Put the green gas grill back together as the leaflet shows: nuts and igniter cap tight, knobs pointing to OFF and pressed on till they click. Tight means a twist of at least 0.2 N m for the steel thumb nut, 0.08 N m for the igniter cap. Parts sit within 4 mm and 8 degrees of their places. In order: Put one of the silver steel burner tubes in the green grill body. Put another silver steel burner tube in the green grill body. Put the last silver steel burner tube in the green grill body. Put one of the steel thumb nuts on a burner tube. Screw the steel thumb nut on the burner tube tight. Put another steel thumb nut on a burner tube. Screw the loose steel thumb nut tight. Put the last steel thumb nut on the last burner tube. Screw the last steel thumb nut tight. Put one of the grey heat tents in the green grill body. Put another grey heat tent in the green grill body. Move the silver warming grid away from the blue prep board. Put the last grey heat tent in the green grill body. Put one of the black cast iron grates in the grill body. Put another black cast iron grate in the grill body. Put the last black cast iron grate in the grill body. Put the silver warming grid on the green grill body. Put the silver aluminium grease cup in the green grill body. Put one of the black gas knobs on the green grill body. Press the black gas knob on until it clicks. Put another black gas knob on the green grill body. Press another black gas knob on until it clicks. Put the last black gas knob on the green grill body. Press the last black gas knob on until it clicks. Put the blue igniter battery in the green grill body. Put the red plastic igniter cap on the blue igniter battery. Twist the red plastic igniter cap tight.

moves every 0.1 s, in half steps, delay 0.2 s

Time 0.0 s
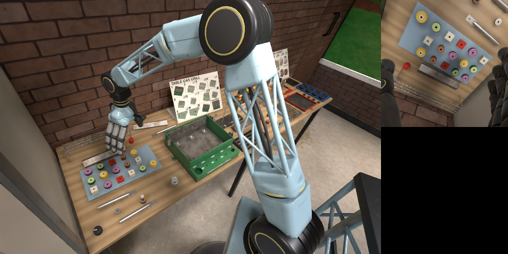C542 R441658406500600500458500409152t500408676i530590678m500590678r470590678e524526355

hold
B505500494
B518500480
R499502504 B534499464
B544498453
B545498452
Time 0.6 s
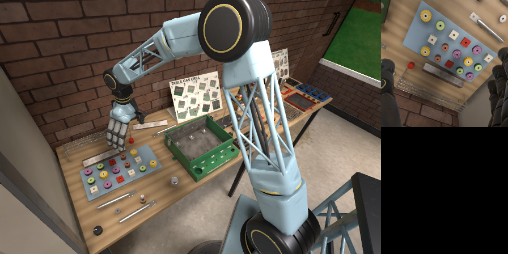C542 R442658413500600501455500411152t500408676i530590678m500590678r470590678e522526357

B537499461
B522499476
hold
R503496495
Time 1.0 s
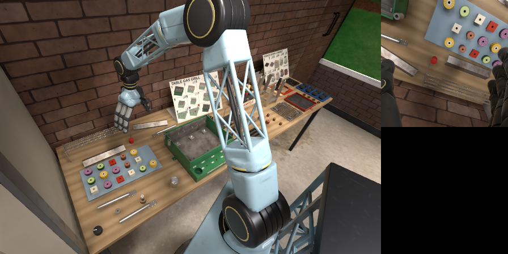C542 R443659440500600500444500417152t500408676i530590678m500590678r470590678e516526374

hold
hold
hold
hold
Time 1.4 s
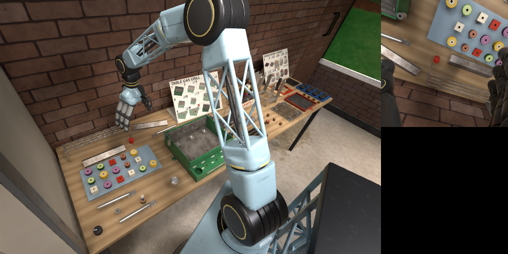C542 R443658441500600500443500418152t500408676i530590678m500590678r470590678e516526376

hold
hold
hold
R496512480500514500500t500501500i500499500m500499500r500499500
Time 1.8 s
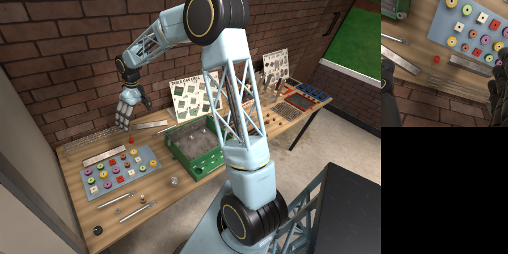C542 R443658441500600500443500418152t500408676i530590678m500590678r470590678e515526376

R493528460500530500500t500505500i500495500m500495500r500495500
R489542441500546500500t500508500i500492500m500492500r500492500
R487550427500556500500t500510500i500490500m500490500r500490500
R488560416500564500500t500510499i500490499m500490499r500490499
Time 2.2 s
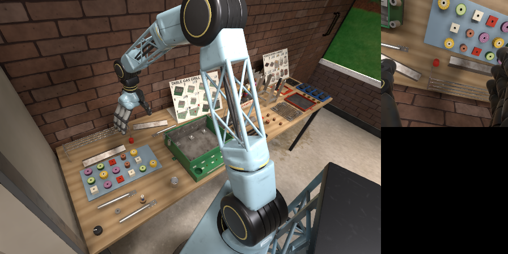C542 R442662435500600500431500427152t500411676i530586679m500586679r470586679e514526374

R486564410500568500500t500509499i500490499m500490499r500490499
R483566407500572500500t500507500i500490500m500490500r500490500
R483566407500572500500t500506500i500490500m500490500r500490500
R485566406500572500500t500507500i500490500m500490500r500490500
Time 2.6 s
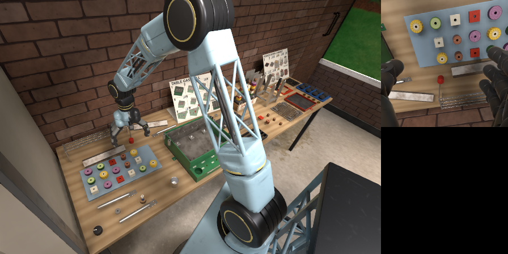C542 R439676417500600500405500468126t500423676i530573678m500573678r470573678e505525367

R485566406500572500500t500508500i500489500m500489500r500489500
R485566406500572500500t500508499i500489500m500489500r500489500
R483564407500570500500t500508499i500489500m500489500r500489500
R484564409500570500500t500509500i500489500m500489500r500489500
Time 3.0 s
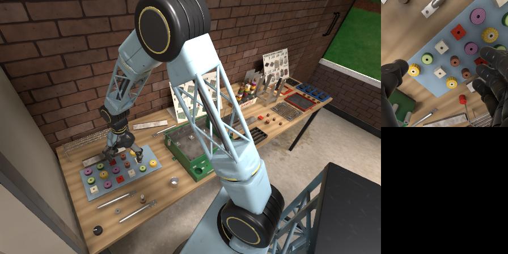C542 R435690397500600500403500523106t500431676i530560678m500560678r470560678e493527358

R485562413500568500500t500509500i500489500m500489500r500489500
R488554422500558500500t500510500i500488500m500488500r500488500
R489544434500548500500t500511500i500488500m500488500r500488500
R494534452500538500500t500510500i500488500m500488500r500488500
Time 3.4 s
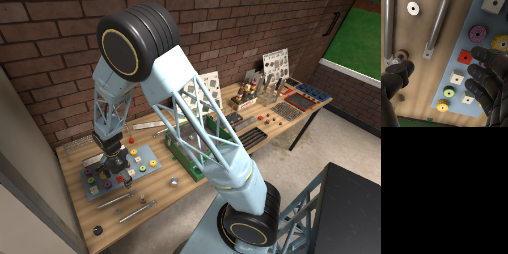C542 R432704377500600500427500568082t500441676i530546678m500546678r470546678e478533346

R494524466501526502500t500510500i500489500m500489500r500489500
R497512484500512500500t500511500i500495500m500495500r500495500
Rt500512500i500495500m500495500r500495500
Rt500512500
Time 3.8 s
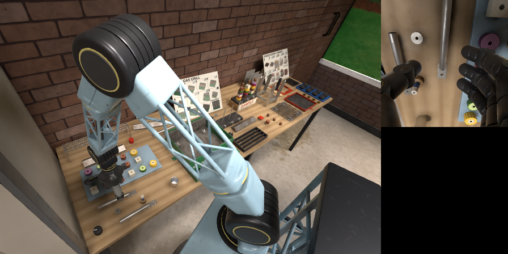C542 R430711368500600500446500584057t500452676i530532678m500532678r470532678e471537339

Rt500512500
Rt500505499i500496500m500496500r500496500
Rt500501500i500499500m500499500r500499500
R502508499t500502500
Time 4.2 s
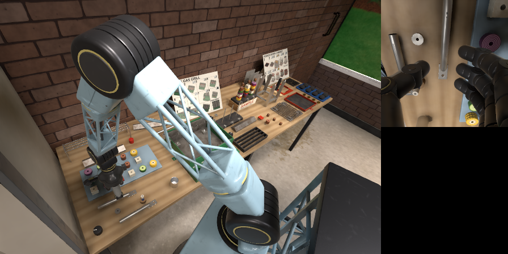C542 R430711368501600500446500584040t500466676i530529678m500529678r470529678e470537338

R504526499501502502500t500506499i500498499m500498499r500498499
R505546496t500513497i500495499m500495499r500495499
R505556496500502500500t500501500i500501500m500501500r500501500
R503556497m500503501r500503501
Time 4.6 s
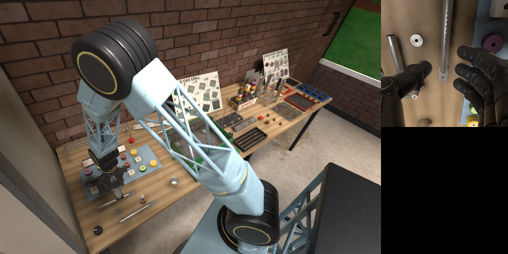C542 R431714368500600500447500585034t500469675i530526678m500526678r470526677e469539339

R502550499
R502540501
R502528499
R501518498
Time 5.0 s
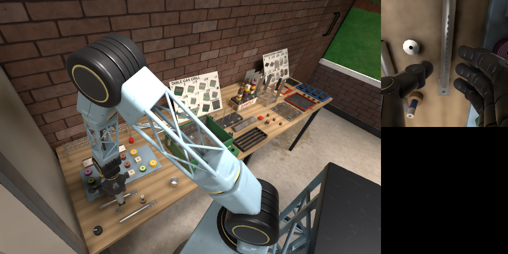C542 R431726367500600500448500585035t500470675i530528678m500528678r470528678e462547344

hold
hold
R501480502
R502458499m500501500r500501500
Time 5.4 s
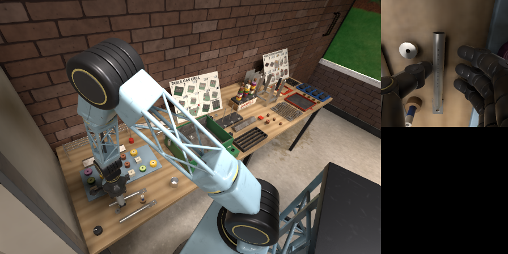C542 R431729367500600500448500585035t500469676i530528678m500528678r470528678e460550346

R509450495
R516464491
R511504495
R506540498
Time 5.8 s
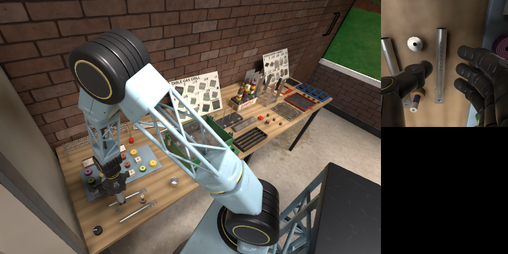C542 R433721367500600500447500585036t500469676i530528678m500529678r470529678e465544343

R502548499
R501534498
R502516499
hold
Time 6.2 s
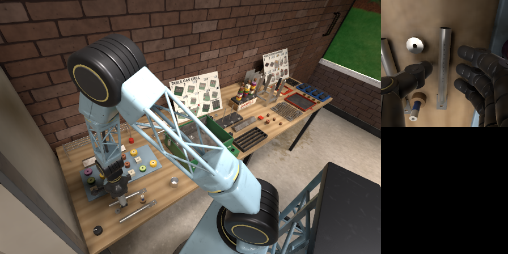C542 R434728366500600500447500585036t500469676i530528678m500529678r470529678e462548345

hold
Rt500501500i500499500m500499500r500498500
Rt500504500i500496500m500495500r500495500
hold
Rt500504500i500496500m500495500r500495500
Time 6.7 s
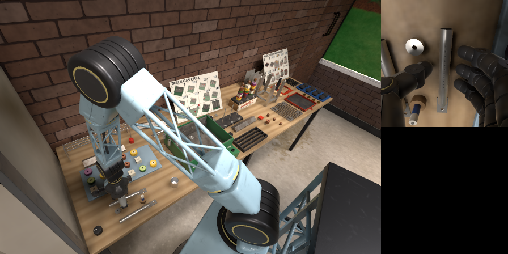C542 R434729366500600500447500585036t500469676i530527678m500528678r470528678e461549346

Rt500504500i500496500m500495500r500495500
Rt500505500i500496500m500496500r500495500
Ri500496500m500495500r500495500
Rt500505500i500496500m500495500r500495500
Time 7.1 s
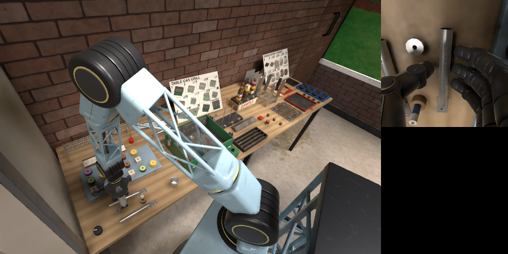C542 R434729366500600500447500585026t500472676i530522678m500522678r470521678e461549346

Rt500505500i500496500m500495500r500495500
Rt500505500i500496500m500495500r500495500
Rt500505500i500496500m500495500r500495500
Rt500501500i500496500m500495500r500499500
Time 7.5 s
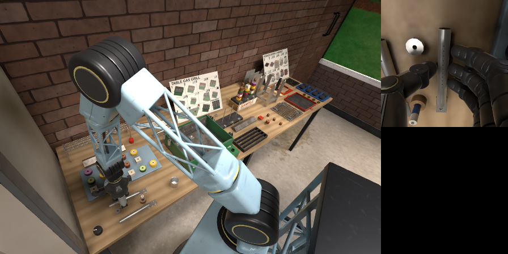C542 R434729366500600500447500585016t500477676i530517678m500516678r470516678e461549346

Rt500500499i500496501m500501500r500501500
Rt500502499i500501500m500499499r500498499
Rt500510497i500497499m500495498r500494498
Rt500519493i500493496m500490496r500490496
Rt500524490i500489495m500487495r500487495
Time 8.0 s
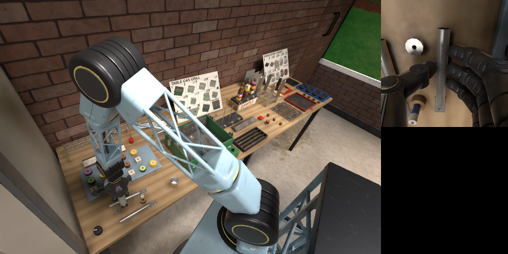C542 R434729366500600500447500585014t500476676i530514678m500514678r470514678e461549346

R498498501
R498492501
R500486500
R502480501
R502466501
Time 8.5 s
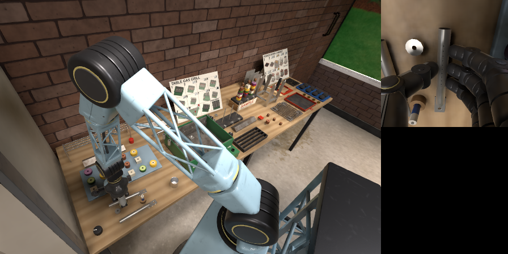C542 R434728366500600500447500585011t500479675i530514677m500513678r470513678e462549346

R502450501
R506434507500496500500
R512426513500494500500
R522426525500490500500
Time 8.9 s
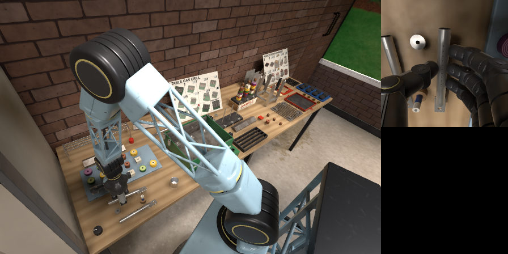C542 R434721366500600500448500585011t500479675i530514677m500513678r470513678e466543343

R535430534499484498500
R544442543499478498500
R551454552500474500500
R556468556500472500500
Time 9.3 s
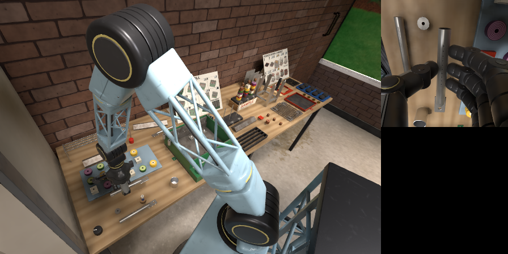C542 R439706371500600500441499581011t500479675i530514677m500513678r470513678e478531341

R560478562499470498500
R560486562499470498500
R560490562499470498500
R562492561500470500500
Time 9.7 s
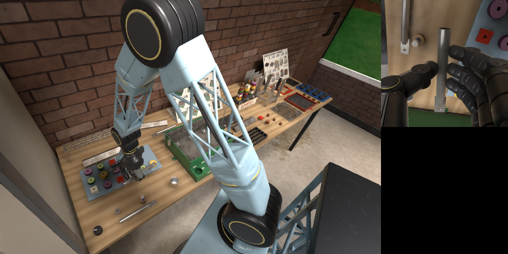C542 R451698383499600500425499566011t500479675i530514677m500513678r470513678e490525349

R562494563500470500500
R562496563499472498500e541498540
R560494562499472498500e540498538
R560494562500470500500e545498539
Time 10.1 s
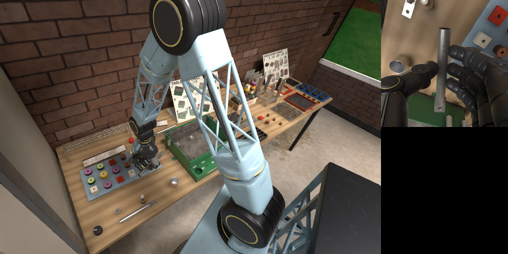C542 R464696396499600500412499548011t500479675i530514677m500513678r470513678e501524359

R562494563500470500500
R562494563500470500500
R560494562502470499500
R562494561502470499500
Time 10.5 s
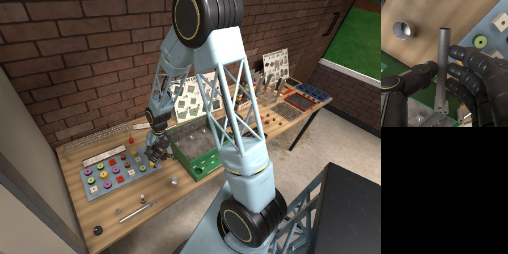C542 R477695410500600500404500527011t500479675i530514677m500513678r470513678e511523368

R562494561500470500500
R562494561500470500500
R560494562500470500500
R562494561502470499500
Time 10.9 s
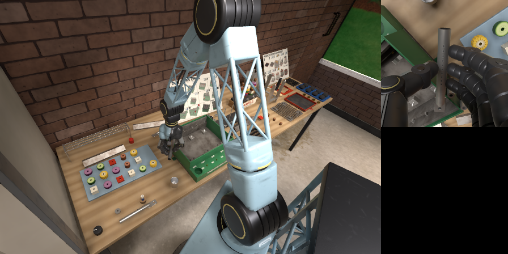C542 R490694423500600500400500504011t500479675i530514677m500513678r470513678e522524376

R562494563502470499500
R562494561500470500500
R560494562500470500500
R560496562500470500500
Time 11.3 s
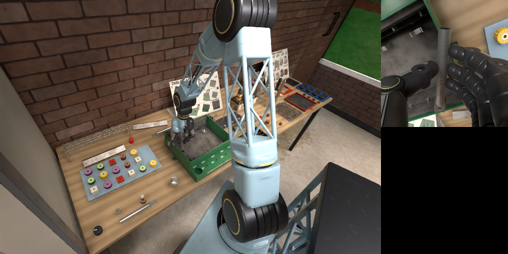C542 R504693436500600500402500481011t500479675i530514677m500513678r470513678e534525383

R562498561502470499500
R560500562502470499500
R559504558500472500500
R551512552500476500500
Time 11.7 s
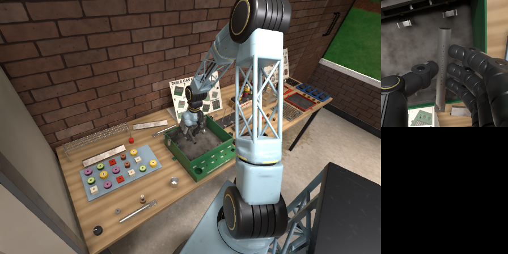C542 R517692450500600500409500459011t500479675i530514677m500513678r470513678e545528389

R541518542502480499500
R522524525502488499500
R509524510502494499500
R503516503
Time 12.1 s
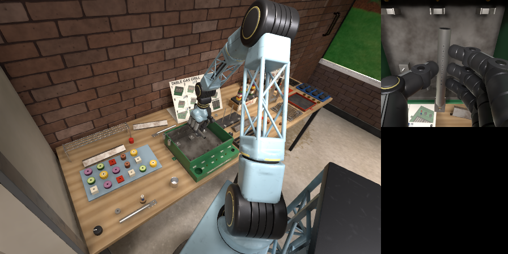C542 R528694461500600500418500443011t500479675i530514677m500513678r470513678e555533395

hold
hold
hold
R498522499505500494500
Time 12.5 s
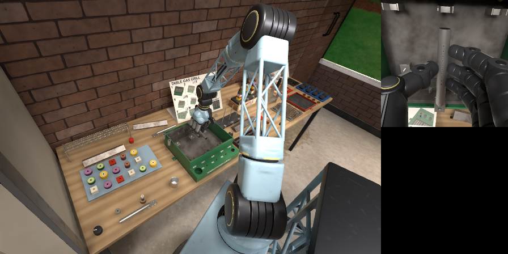C542 R530698463500600500420500441011t500479675i530514677m500513678r470513678e555536398

R495546497510500491500
R493560498510500491500
R498560499508500493500
R501554498505500494500
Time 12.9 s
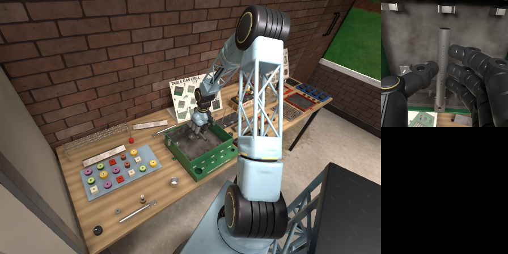C542 R529703462503600503420505441011t500479675i530514677m500513678r470513678e550538400

R500540500t500512495i500495499m500492497r500494498
R500520500t500511495i500497500m500490497r500497499
Rt500493505i500507505m500500502r500506505
R499500498t500495505i500504505m500498502r500506505
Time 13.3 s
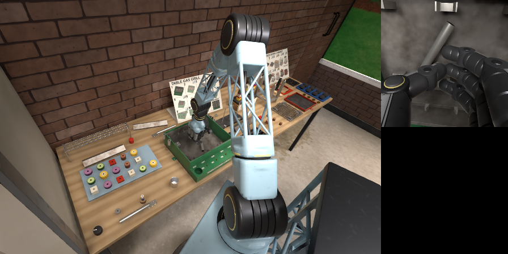C542 R529714462507600507420510441000t500492671i530504673m500509676r470501673e542544405

Rt500497504i500502503m500497501
R500500500t500502502
Rt500504500
R511498509499508502500t500501500i500502500m500500499r500503500
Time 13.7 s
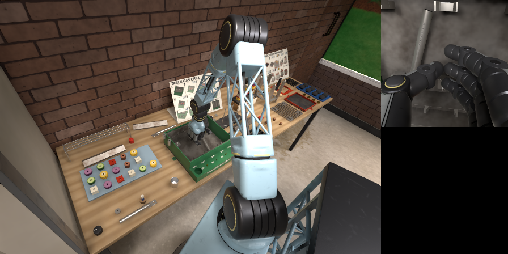C542 R529715462507599507420510441000t500487676i530508678m500509679r470506678e541544405

R526496524495518506500t500492500i500511500m500509499r500511500
R537496535493526506500t500485500i500519500m500512499r500515500
R542496538494528508500t500482500i500519500m500516500r500516500
R535496534494526508500m500513500r500514500
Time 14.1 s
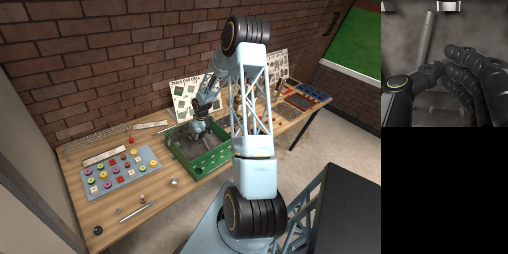C542 R531714465506600505416508446000t500487676i530510678m500511678r470510678e545545406

R531496528496522507500
R520498517497514505500
R509498508
hold
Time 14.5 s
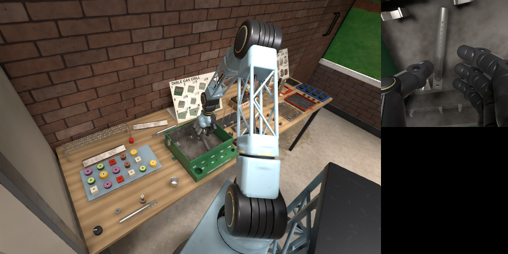C542 R539714472501600500407501463033t500471676i530528678m500527678r470527678e556548409

hold
R500504500
R499520504500502500500
R497538511
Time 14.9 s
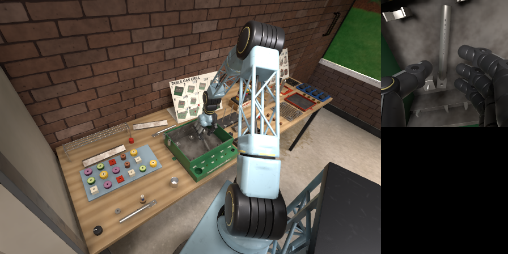C542 R540713473500600500406500465036t500469676i530529678m500528678r470529678e557549410

R497548511
R497546505
R499534502
R499524502
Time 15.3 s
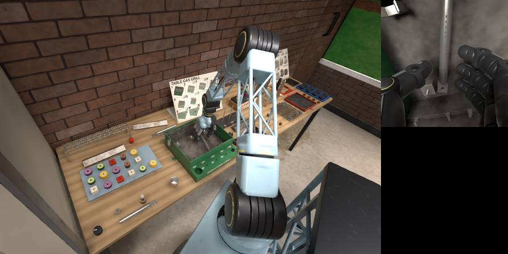C542 R540720475500600499406500466036t500469676i530529678m500528678r470529678e557554414

R500514500
hold
hold
Rt500502500i500498500m500498500r500499500
